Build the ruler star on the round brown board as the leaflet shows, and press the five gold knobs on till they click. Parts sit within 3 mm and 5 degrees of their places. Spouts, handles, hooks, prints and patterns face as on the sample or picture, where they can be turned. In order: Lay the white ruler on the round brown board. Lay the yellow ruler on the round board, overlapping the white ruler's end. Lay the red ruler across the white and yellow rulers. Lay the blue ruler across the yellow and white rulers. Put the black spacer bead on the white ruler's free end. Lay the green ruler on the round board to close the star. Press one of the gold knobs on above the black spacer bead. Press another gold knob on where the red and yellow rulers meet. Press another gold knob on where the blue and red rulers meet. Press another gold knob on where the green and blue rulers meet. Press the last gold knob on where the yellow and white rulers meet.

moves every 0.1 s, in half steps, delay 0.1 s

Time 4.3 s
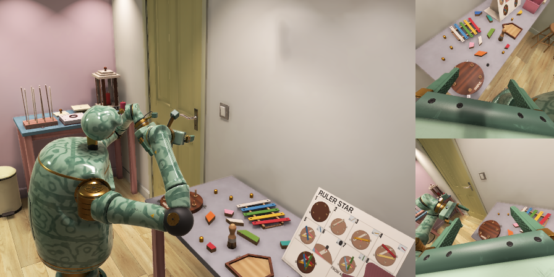C520 R475621597525528592595511471110e481656498 L449662657561574471451506413110e380662720

hold
E490492
E466474
E439454
E423443
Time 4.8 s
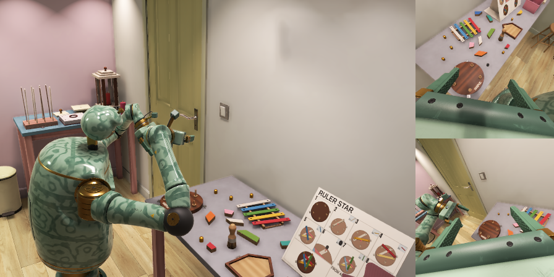C520 R475621597525528592595511471110e481656498 L449662657561574471451506413110e380662720

E431448
hold
hold
hold
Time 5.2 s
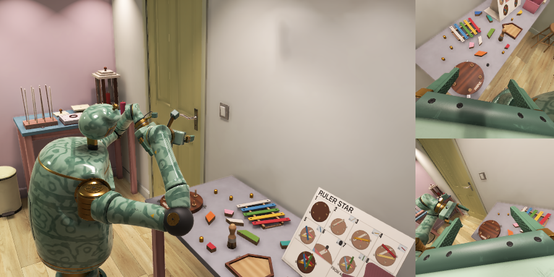C520 R475621597525528592595511471110e481656498 L449662657561574471451506413110e380662720

hold
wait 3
R498500500
R496500501500498500500
R491500504500494498500
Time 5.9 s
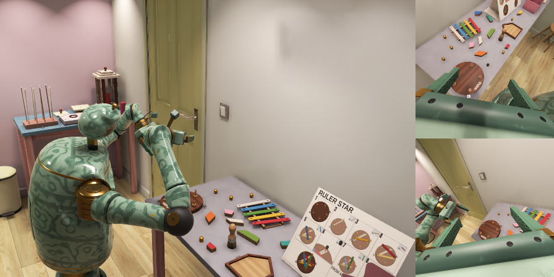C520 R475621597525528592595511471110e481656498 L449662657561574471451506413110e380662720

R481500506502488498500e497498496 L498498498
R471500510502480498500e496500491
R465500511504476497500e496502491
R457498510506472497500e497504493
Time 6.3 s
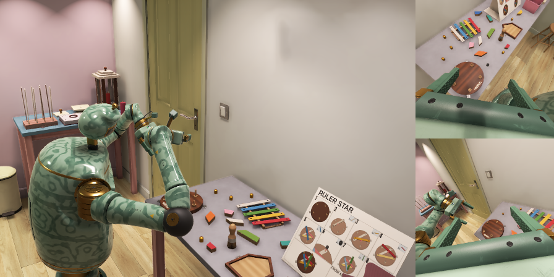C520 R470621598516527595598510481110e480656497 L449661657561574471451506413110e380662720

R451496511510468498500e496506491
R447488508514464499500e494504491
R444480505519462502500e494506489
R443470503523462506500e494504489
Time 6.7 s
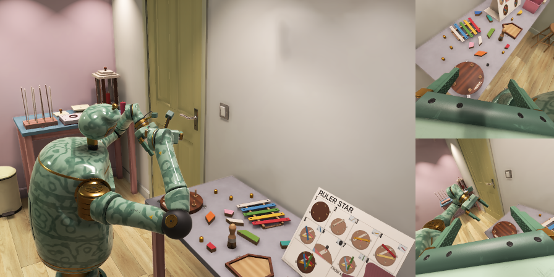C520 R460619601494520598600509505110e480657495 L449661657561574471451506413110e380662720

R449460498528466509500e496510489
R458450492535470514500e493510487
R473440487541474521500e493512485
R495430485544484526500e491506483
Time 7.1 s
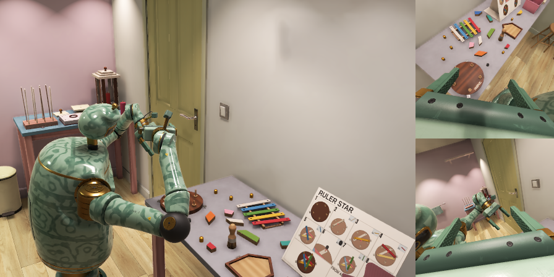C520 R450611600470496595595512530110e478658493 L449662657561574471451506413110e380662720

R521426482544494530500e491508483
R545430481545504534500e491510483
R574438480542516541500e491512483
R602452480537528546500e491510483
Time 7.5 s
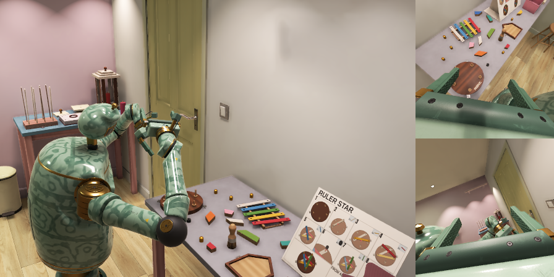C520 R457596596473460588590522537110e476659489 L449661657561574471451506413110e380662720

R624472478529538547500e491510483
R641500479520546549500e490510481
R653530479507552549500e488506482
R650558475497556549500e488506482
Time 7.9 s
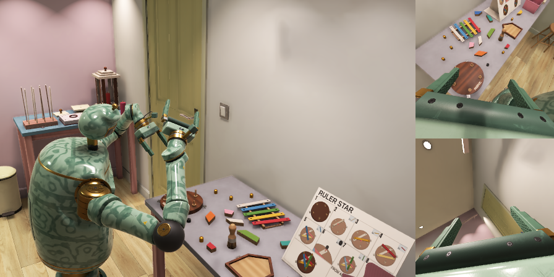C520 R484593592515442580586547518110e474661486 L449661657561574471451506413110e380662720

R643584472485558550500e489504484
R632608468475556548500e489504484
R613624464466550545500e489504484
R592636458460544544500e489504486
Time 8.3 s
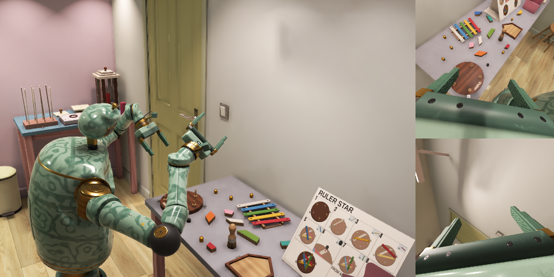C520 R512611585561465571565573479110e472662482 L449661657561574471451506413110e380662720

R571638456455540541500e491502487
R550634454452532538500e492500489
R534626453454526535500e492500489
R518614454455520531500e495504493
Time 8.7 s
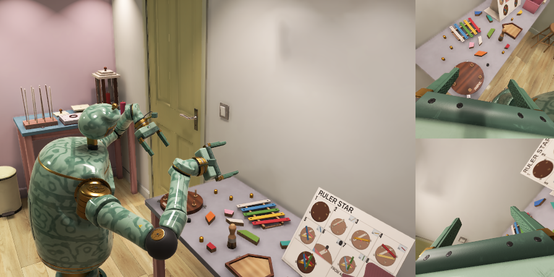C520 R526640576583506556534574442110e470663479 L449662657561574471451506413110e380662720

R508598456459514528500e495502493
R501584461464510525500e495500493
R496566468469506520500e497498496
R493550475474504515500e500500498
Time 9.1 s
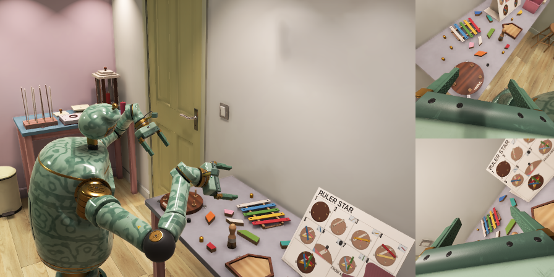C520 R528660567583536542514559421110e468663477 L449661657561574471451506413110e380662720

R494536481482502512500
R496520489489502508500
R497506494
hold
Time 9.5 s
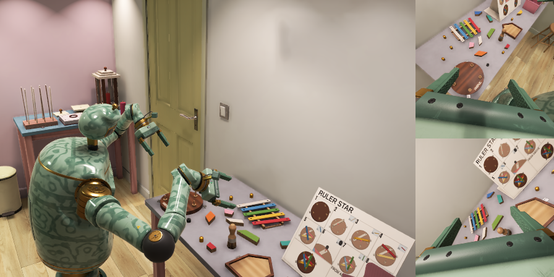C520 R527667564581547536509551414110e468663477 L449661657561574471451506413110e380662720

hold
R500496498 L498496500
R498484498e496494501 L498484498e494484499
R496466499e492482502 L496468499e491468496
R494450499502500498500e491466504 L496454499502500498500e489456494
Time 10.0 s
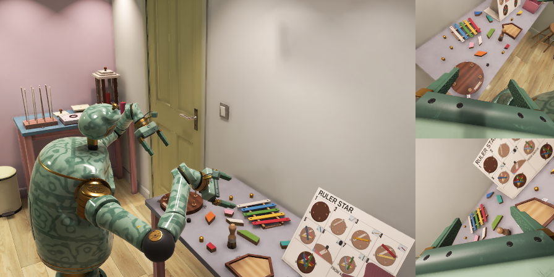C520 R527665564581547536508551414110e468663477 L449660657561574471451506413110e380661720

R496444501e493460503 L496446499e495452495
R500448500e493460505 L500446500e497454494
R500450500e493458505 L500448500e497454494
R498454500e493460503 L500454500e493456495
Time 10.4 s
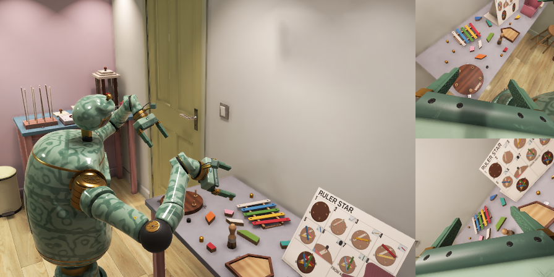C520 R526654564581546536509551415110e466655478 L448650656561574471451507413110e378651719

R498458500e493462503 L498458498e493460495
R500460500e493462503 L500462500e493462495
R502462500e493464503 L502462500e493462495
R500462500e493464503 L500460500e493460495
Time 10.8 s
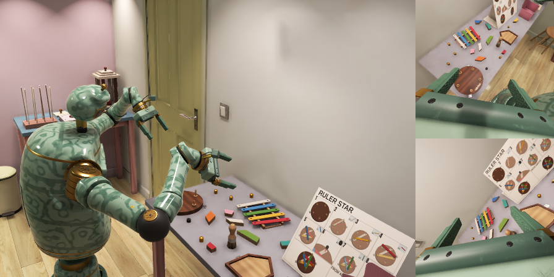C520 R526645564581546536509551415110e464647479 L448641656561574471451507413110e377642718

R500466500e493466503 L500464500498500500500e491462496
R500478500e492474502 L500478500e489470496
R502494502498500502500e496490501 L502492502500500502500e494486499
hold
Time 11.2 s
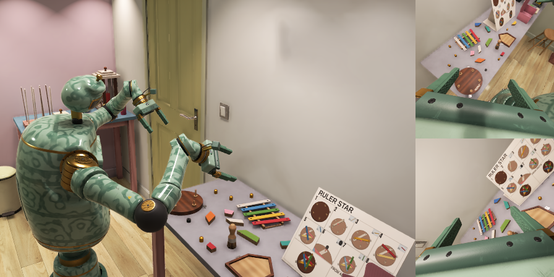C520 R526639564581546536509551415110e463640479 L449634656561574471451506413110e375635717

hold
hold
hold
B500500501
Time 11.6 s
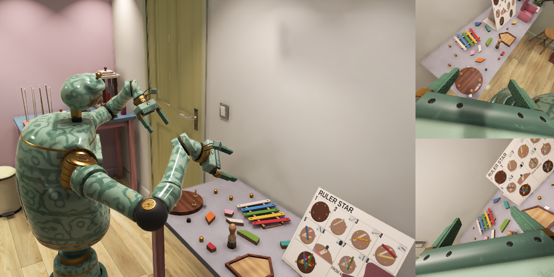C520 R527639564581547536508551414110e463640480 L449634657560574471451506413110e375634717

B503497508
B507494519
B511490532
B514487543
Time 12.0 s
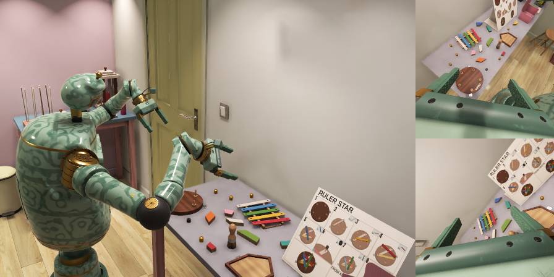C520 R528639567580547538511551414110e467640481 L448634658561574472453506412110e374634716

B518483554
B522481563
B525479570
R502500500 B526478575
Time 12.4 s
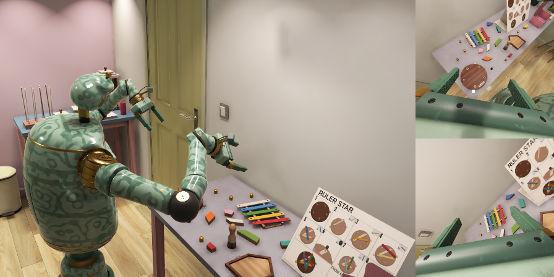C520 R537639587573547549523551417110e489640494 L444634665565574482467506406110e362634712

B527476579
B528476580
B528476580
B527477577
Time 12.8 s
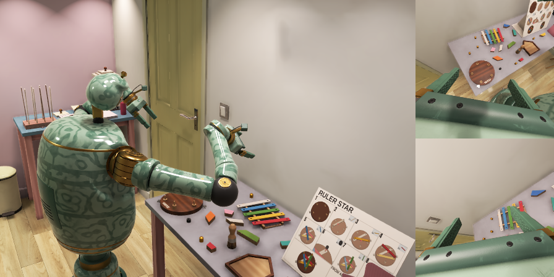C520 R545639620560547564541551424110e519639518 L437634675567574497489506401110e346634702

B526478573
B523480566
B520483558
B517485549
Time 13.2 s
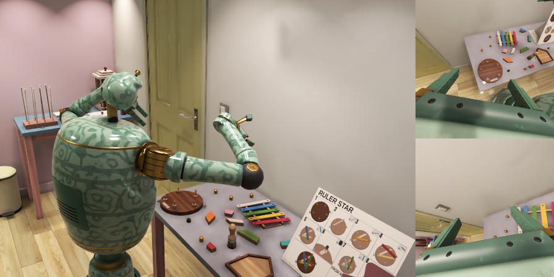C520 R545639653545547576556551435110e541639547 L428634683566574511510506401110e333634690

B513488538
B509492526
B504496513
hold
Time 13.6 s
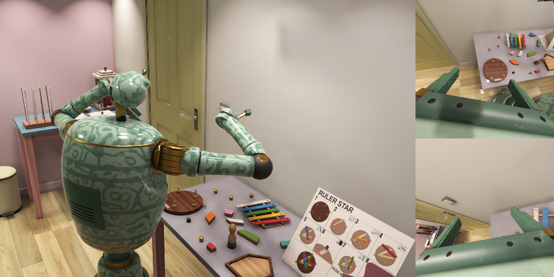C520 R542639670536547580564551442110e550639565 L422634687564574519522506403110e327634682

hold
hold
hold
hold
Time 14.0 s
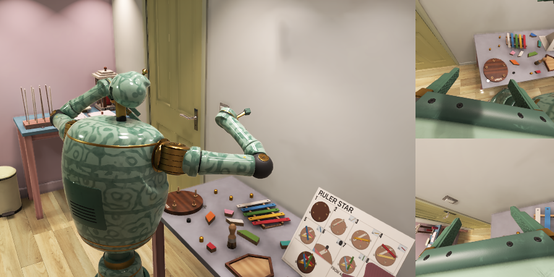C520 R542639671535547581564551442110e551639565 L421634687564574519523506403110e327634682

hold
R499502497500500500460
R504516498496502502460
R508536498491506504460
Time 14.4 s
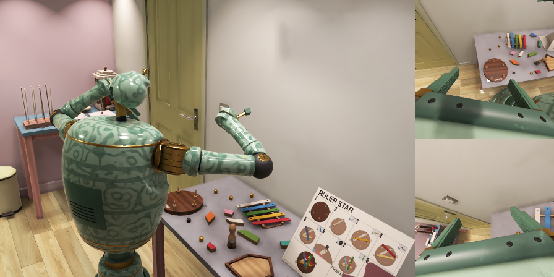C520 R542639671535547581564551442108e551640565 L421634687564574519523506403110e327634682

R515568495482512506467
R520594494474516508500
R526612492469516509500
R526618492466516510500
